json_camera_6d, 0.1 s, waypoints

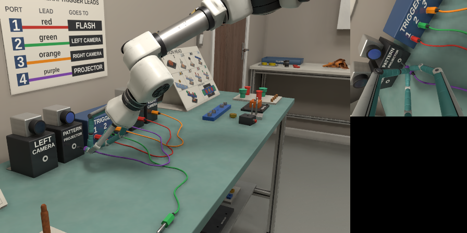R -233 84 865, -63 59 51, 62 77 -13, 2, tips 0 -2 194, 10 3 198, -10 2 198. Base. Camera 371, 0 -96 -28
{"arm": {"position": [-0.233, 0.084, 0.865], "rotation": [0.470, -0.240, 0.849, 0.622, 0.773, -0.127], "gripper": 0.002, "thumb": [0.000, -0.002, 0.194], "index": [0.010, 0.003, 0.198], "middle": [-0.010, 0.002, 0.198]}, "base": [0.000, 0.000, 0.000]}

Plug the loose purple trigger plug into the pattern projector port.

{"arm": {"position": [-0.239, 0.083, 0.868], "rotation": [0.461, -0.242, 0.853, 0.625, 0.771, -0.119], "gripper": 0.017, "thumb": [0.000, 0.009, 0.190], "index": [-0.015, -0.008, 0.186], "middle": [0.015, -0.009, 0.186]}, "base": [0.000, 0.000, 0.000]}
